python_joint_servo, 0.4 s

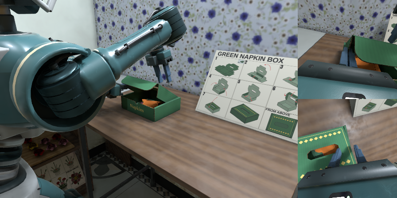R joints 112 6 -112 67 102 -88 57, 560 -61 161, 16 -23 -96, -4 -97 23, 40. L joints 89 35 -121 127 -12 -92 114, 504 117 107, 99 -2 -14, -3 -100 -2, 2. Torso joints 330. Base. Camera -130 -625 421, 67 64 -37, 69 -73 -1
right.servo_j([1.950, 0.113, -1.948, 1.177, 1.783, -1.538, 1.000])
right.gripper.move(0.040)
left.servo_j([1.546, 0.608, -2.120, 2.216, -0.205, -1.602, 1.992])
left.gripper.move(0.002)
torso.move(0.330)
base.move(0.000, 0.000, 0.000)

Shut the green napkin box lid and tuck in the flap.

right.servo_j([1.856, -0.102, -1.941, 0.762, 1.850, -1.727, 0.807])
left.servo_j([1.546, 0.608, -2.119, 2.215, -0.202, -1.600, 1.994])
left.gripper.move(0.000)
